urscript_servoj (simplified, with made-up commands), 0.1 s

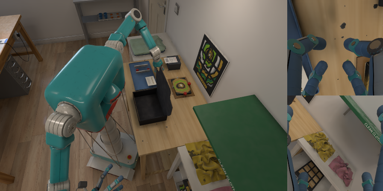R joints 0 38 50 117 -63 87 -126, 338 -414 386, 57 82 -9, 82 -58 -5, 126, tips 0 -73 123, 72 0 123, 0 72 123, -72 0 123. L joints 11 104 -55 119 -122 42 112, 280 558 73, 19 17 -97, 36 90 23, 36, tips 0 25 123, 25 0 123, 0 -25 123, -25 0 123. Torso joints 515. Base. Camera 453 -502 1058, -18 59 -78, 96 29 0
right: servoj([0.0028, 0.6551, 0.8641, 2.0460, -1.1017, 1.5212, -2.2007])
right: rq_move(0)
right: set_thumb([0.000, -0.073, 0.123])
right: set_index([0.072, 0.000, 0.123])
right: set_middle([0.000, 0.072, 0.123])
right: set_ring([-0.072, 0.000, 0.123])
left: servoj([0.1911, 1.8123, -0.9586, 2.0802, -2.1251, 0.7253, 1.9507])
left: rq_move(182)
left: set_thumb([0.000, 0.025, 0.123])
left: set_index([0.025, 0.000, 0.123])
left: set_middle([0.000, -0.025, 0.123])
left: set_ring([-0.025, 0.000, 0.123])
set_torso([0.515])
set_base([0.000, 0.000, 0.0000])

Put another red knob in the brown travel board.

left: servoj([0.1100, 1.9205, -1.0023, 2.1147, -2.0474, 0.6054, 1.9645])
left: rq_move(181)
left: set_index([0.026, 0.000, 0.123])
set_base([0.000, 0.000, -0.0003])
